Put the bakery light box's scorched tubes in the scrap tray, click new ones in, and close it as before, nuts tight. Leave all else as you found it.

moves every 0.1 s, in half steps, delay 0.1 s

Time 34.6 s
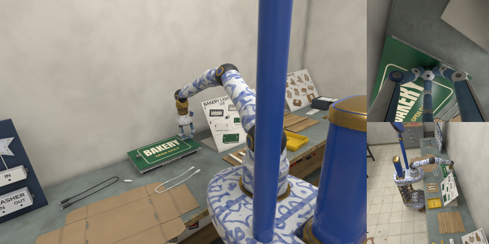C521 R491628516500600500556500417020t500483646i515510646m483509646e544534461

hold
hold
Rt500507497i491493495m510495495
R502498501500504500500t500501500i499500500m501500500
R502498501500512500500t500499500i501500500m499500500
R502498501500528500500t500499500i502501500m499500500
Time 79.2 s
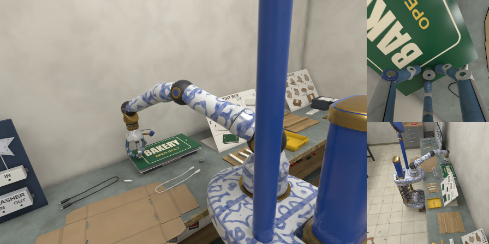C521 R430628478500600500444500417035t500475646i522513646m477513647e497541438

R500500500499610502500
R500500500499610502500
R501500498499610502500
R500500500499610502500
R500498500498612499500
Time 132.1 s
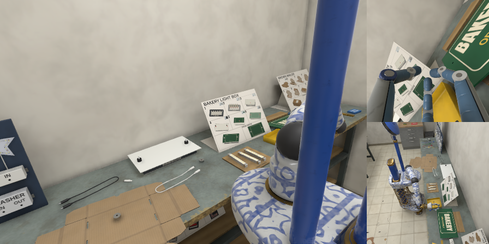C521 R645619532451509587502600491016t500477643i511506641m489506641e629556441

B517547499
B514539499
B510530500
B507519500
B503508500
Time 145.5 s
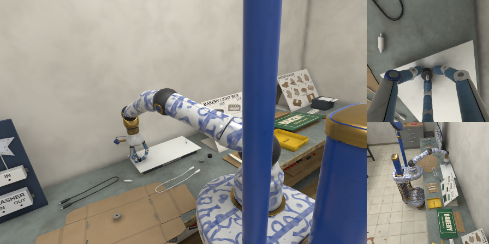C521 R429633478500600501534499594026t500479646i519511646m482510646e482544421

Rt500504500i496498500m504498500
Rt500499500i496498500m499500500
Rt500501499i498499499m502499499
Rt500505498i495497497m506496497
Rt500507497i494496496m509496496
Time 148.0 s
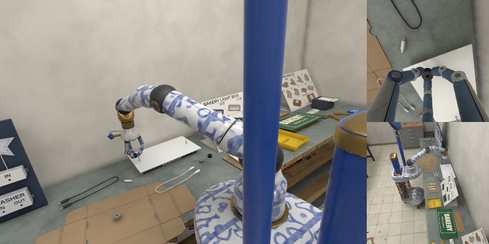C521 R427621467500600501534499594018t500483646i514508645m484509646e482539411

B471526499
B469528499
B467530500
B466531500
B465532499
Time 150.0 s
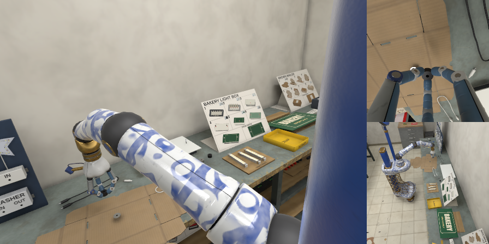C521 R412621402500600500535500594018t500483646i514508645m484509646e467539344

B497537500
B497541500
B498542500
B498541500
B497537500
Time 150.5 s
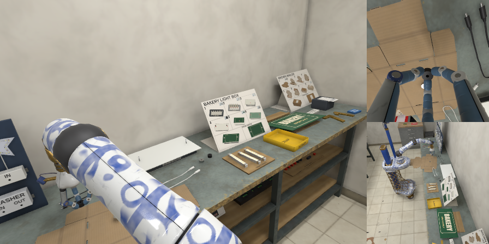C521 R396621391500600501535499594018t500483646i514508645m484509646e450539333

B498531500
B499522500
B499512500
hold
hold
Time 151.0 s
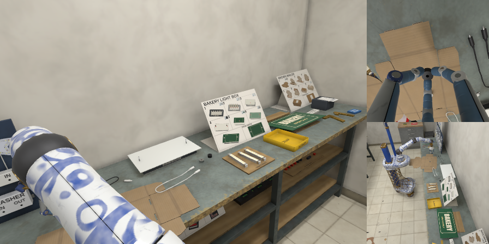C521 R384621383500600501535499594018t500483646i514508645m484509646e438539325

hold
hold
hold
hold
R529500509500464500500
R560502518500426500500
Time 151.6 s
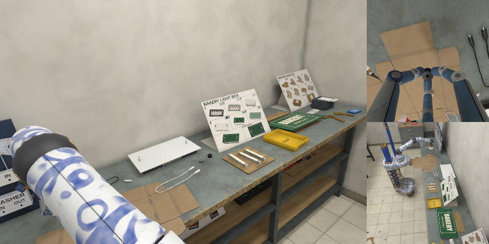C521 R384621383500600501535499594018t500483646i514508645m484509646e438539324

R587504523500416500500
R601508526499418497500
R612514527499422497500
R619518526499424497500
R622524526501426498500
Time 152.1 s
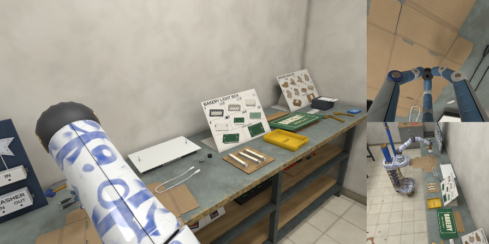C521 R408623389500600500463500593018t500483646i514508645m484509646e452525329

R619530524500430500500
R606538522498434499500
R590544518499436497500
R564548511499440497500
R542546506501446498500
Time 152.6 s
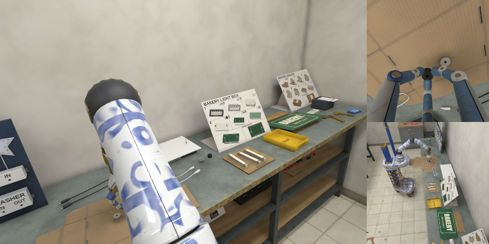C521 R438633395500600500414500551018t500483646i514508645m484509646e469520337

R520540504501464498500
R506532501500484500500
R500518500500494500500
hold
hold
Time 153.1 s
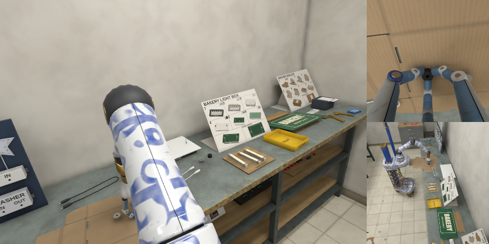C521 R444642396500600500403500524018t500483646i514508645m485508646e472524342

Rt500506498i495497498m508495496
Rt500502499i498499499m503498499
Rt500499500i501500500m499500500
Ri501501500m499501500
Rt500498500i501501500m499501500
R500498500500502500500t500497500i502501500m498501500
R502480501501510503500t500493500i506504500m495503500
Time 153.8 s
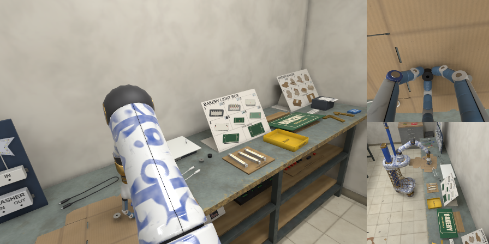C521 R444642396500600500403500523021t500482646i516509646m483510646e472525342

R504458500503524504500t500492501i507504501m494504501
R509450500503556508500
R509450505504588514500
R517448511504602518500
R523442517505604521500i501501500
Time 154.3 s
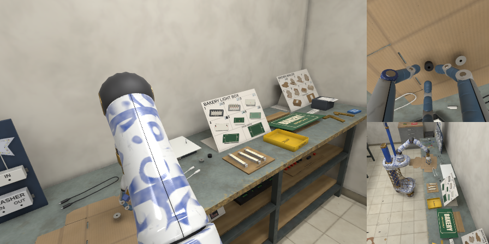C521 R445632397495600504421493561037t500473647i523513646m477513647e474517337

R530438529503604524500
R537438542501604528500
R544446555499604531500
R547458565499602536500
R550470573499600540500
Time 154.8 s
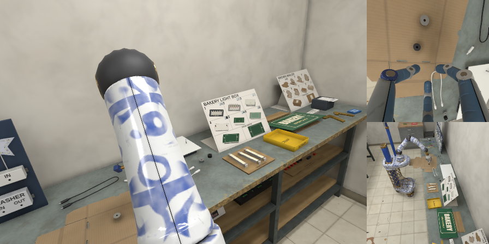C521 R453616407482597518512484598038t500473647i523514646m477514647e479508330

R553480580497598544500
R555488585496594550500
R556498591498592555500
R557510593498590560500
R558518596497586566500e559546551
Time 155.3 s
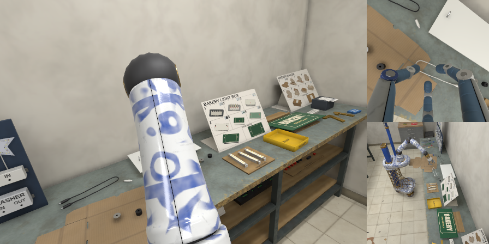C521 R467611430468586539587511547038t500473647i524514646m477514647e488512337

R560528601498580573500
R562536602500574577500
R562542601503566581500
R557546593506558584500
R549546578510548584500
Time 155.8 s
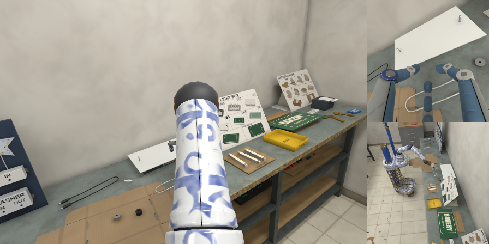C521 R481618455456565562575565485038t500473647i524514646m477514647e508531352

R540538557514538577500
R524522531511524549500
R509508509507508517500
hold
R498500499502500501500
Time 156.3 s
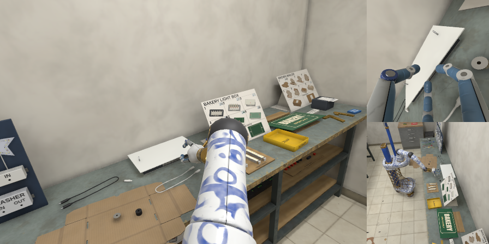C521 R492626471452532582516595473038t500473647i524514646m477514647e522553358

Rt500510500i511506500m489506500
Rt500521499i522513500m478512500
Ri521512500m479512500
hold
hold
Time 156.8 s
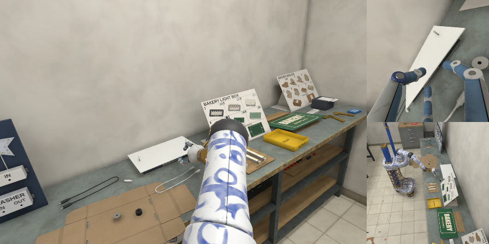C521 R491626471452531582516595473053t500490646i541524647m459523647e523553358

hold
hold
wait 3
R478512500
R456522497501500503500
R447526497500500504500
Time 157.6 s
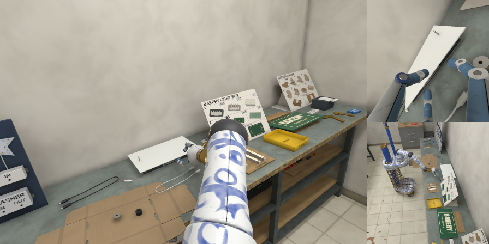C521 R491626471452531582516595473059t500494646i546527647m454527647e522553358

R450524496
R453522500499498502500
R458518507
R466510518499500502500
R477500526
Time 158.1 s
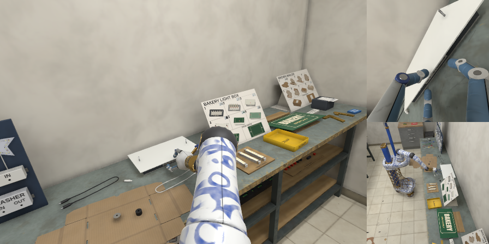C521 R476634471450530581514595473059t500494646i546527647m454527647e516559360

R485494524504500502500
R492486516509500505500
R497482505511500506500
R502476501512502507500m499499499
R501478503511502508500i501500500m499498499
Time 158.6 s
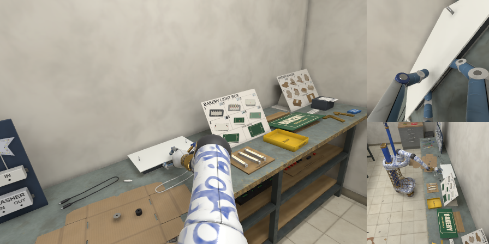C521 R472632476449526582511597477060t500494646i546527647m453528647e513564361

R496482507510500507500i502499500m499497499
R492488511
R490494515504500502500i500499500m500496500
R486498522i499500500m501496501
R483498527m502497502
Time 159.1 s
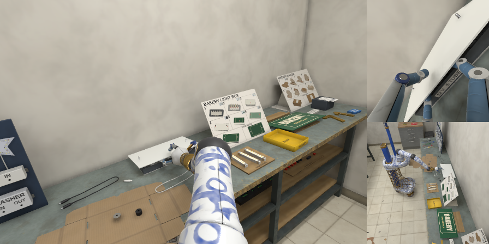C521 R471627478449517584506599484061t500494646i548527647m452527646e513567362

R488498519m503497502
R496498507m503498502
Rm503499501
Rm503499499
Rt500510493m502499497
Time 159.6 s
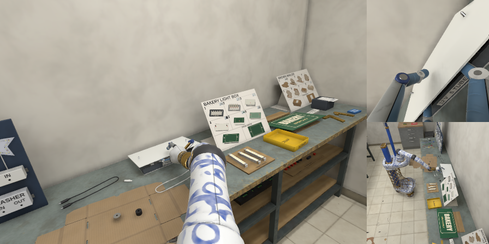C521 R469627482449516584506599485060t500494646i547527647m453527648e510571362

Rt500526476m501498496
Rt500532462m499498496
Rm497498498
Rt500519466i500497500m495494500
Rt500515456i500489500m495487503
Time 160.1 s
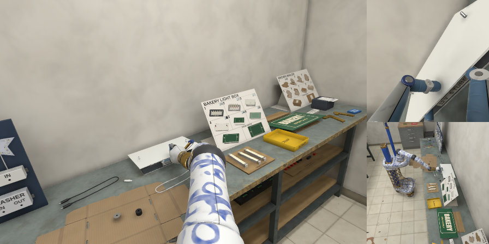C521 R468627483449516584506599485073t500520621i547533646m454533644e510571362

Rt500515456i501482501m494479505
Rt500515459i501473501m499472506
Rt500515460i498471500
Ri494469500m507469503
hold
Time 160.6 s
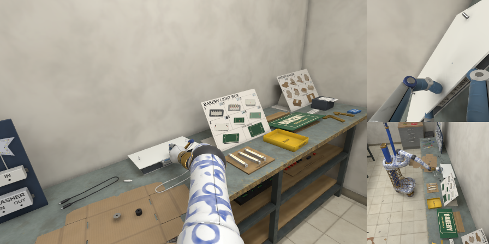C521 R468627482448515584506599487080t500520619i547535646m445537648e510572362

hold
hold
R503494499503502504500
R504488497509502509500
R504482497512502511500
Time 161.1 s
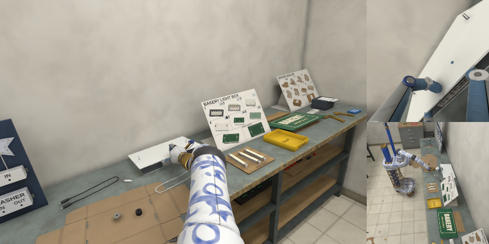C521 R469627482448513585506599488079t500520619i547534647m445535649e510572362

R501478498513502509500
R501476498510502507500
R501476498508500506500
R503482499507500504500
hold
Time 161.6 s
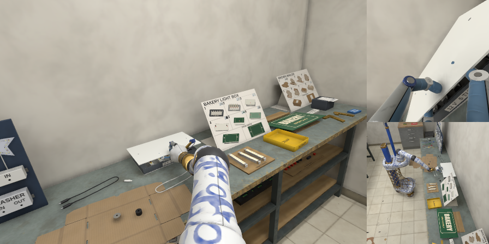C521 R469621482448501586498600498080t500520619i547536647m445535649e512573362

hold
hold
R498498499
hold
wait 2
R523484478500500500500e521458495
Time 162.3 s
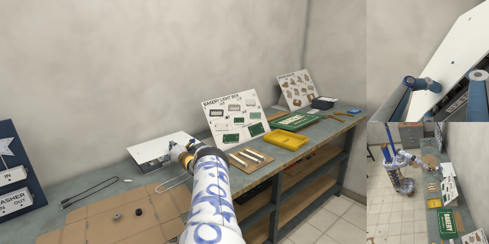C521 R469621482448500586498600499079t500519619i547535647m445534649e512573362

R546472452e544422489
R561462439500500500500
R566462435
R569462432501498498500
R575462431499498497500
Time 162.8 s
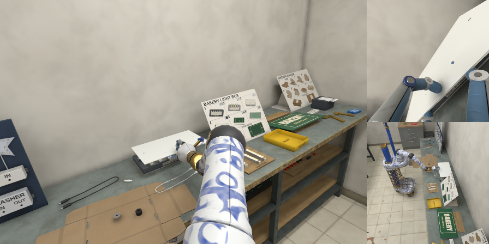C521 R479615472449501586498600497080t500520619i547536647m445535649e523555358

R578466433
R580470434
R584476435500498500500
R587480437
R591484439500500500500
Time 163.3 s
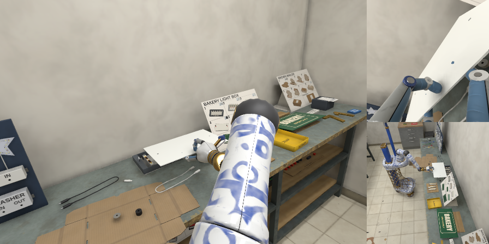C521 R500606453449503586500600496080t500520619i547536647m445535649e536538347

R593490443499500497500
R593496447
R596502451500498500500
R600508455
R603514459500500500500
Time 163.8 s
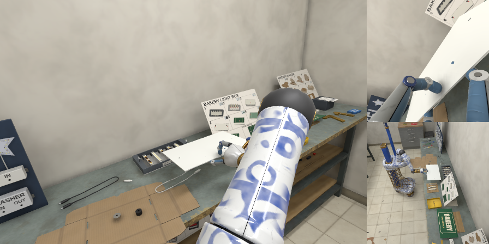C521 R528604436449506586501600494079t500519619i547535647m445534649e547533337

R602520465499500497500
R603522472
R602526477498502499500
R603528480
R603526484
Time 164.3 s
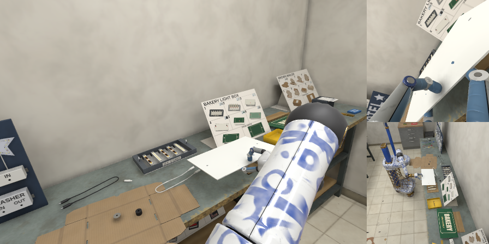C521 R556610428449508586503600492079t500519619i547535647m445534649e558540332

R603524489498502499500
R601520492
R599514493499502497500
R585506493
R566500494
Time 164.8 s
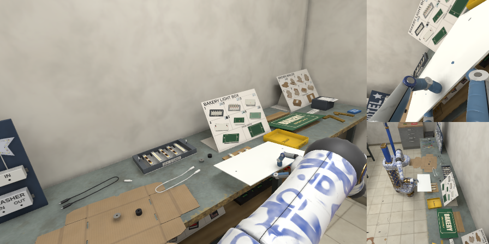C521 R584616425449511585505599490079t500519619i547536647m445534649e567559329

R538498497500502500500
hold
R499496502
hold
R500498500502502501500
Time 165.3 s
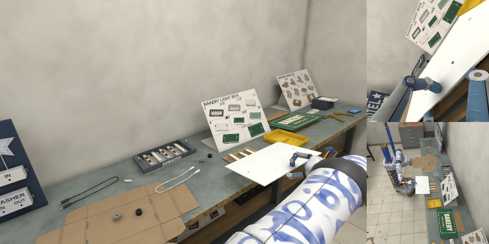C521 R593617424449512585505599489079t500519619i547536647m445534649e569567328

R500498500
B500498500
R498498499502500501500 B502491500
B504480500
B505470500
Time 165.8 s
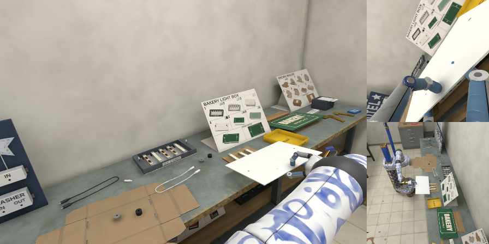C521 R594616424450512586505599489080t500520619i547536647m445535649e570566329

B506463500
B507457500
B508454500
R502500501 B508454500
B507457500
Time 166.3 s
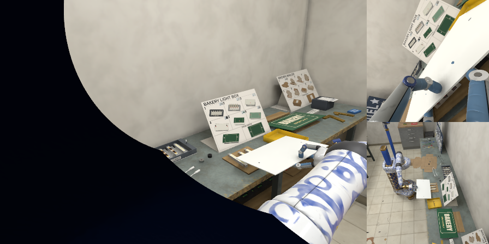C521 R608616437450512586505599489080t500520619i547536647m445535649e587566343

B506462500
B505470500
B504479500
R496496498 B502489500
B502494500
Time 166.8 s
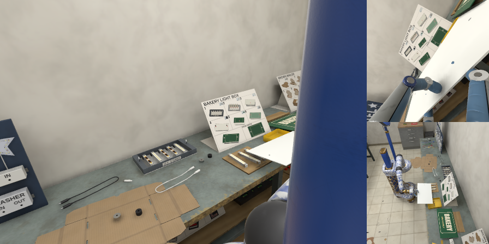C521 R625617451450512586505599489079t500519619i547536647m445534649e601566355

B503492500
B506485500
B509477500
B512470500
B514463500
